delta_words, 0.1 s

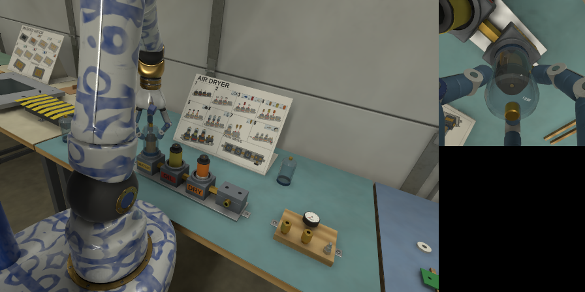R -172 365 694, 0 100 0, -97 0 24, 44, tips 0 -30 146, 26 15 146, -25 16 146. Base. Camera 510, 6 48 87, 99 -13 0

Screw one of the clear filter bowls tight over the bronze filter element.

R right 1 down 1 tipaway 0 close 15t500520493i476486488m523483488 B500500500
